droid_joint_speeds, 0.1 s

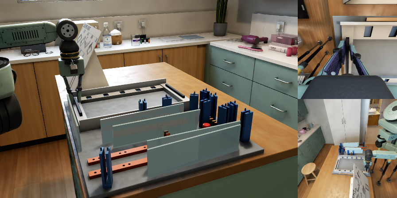R joints -100 104 79 119 72 93 90, 546 256 49, -1 0 -100, 94 -34 -1, 13. Torso joints 617. Base. Camera 149 -623 405, 60 71 -37, 75 -66 -3

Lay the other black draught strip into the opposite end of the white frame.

[0.00, 0.00, 0.00, 0.00, 0.00, 0.00, 0.00, 0.86, 0.000, 0.000, 0.000, 0.00]
